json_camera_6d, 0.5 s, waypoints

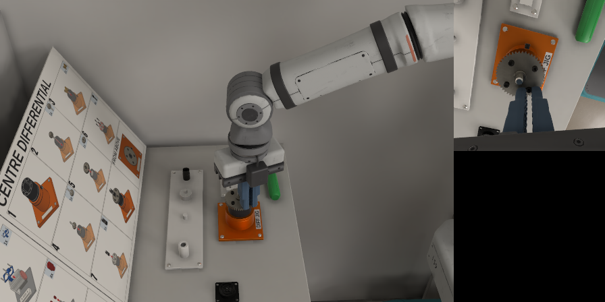R 39 90 990, 2 75 66, 93 -25 26, 6. Base. Camera 794, -2 -76 -65
{"arm": {"position": [0.039, 0.090, 0.990], "rotation": [-0.366, -0.605, 0.707, 0.930, -0.254, 0.264], "gripper": 0.006}, "base": [0.000, 0.000, 0.000]}

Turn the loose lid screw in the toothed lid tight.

{"arm": {"position": [0.038, 0.090, 0.989], "rotation": [-0.104, -0.649, 0.754, 0.994, -0.077, 0.071], "gripper": 0.021}, "base": [0.000, 0.000, 0.000]}
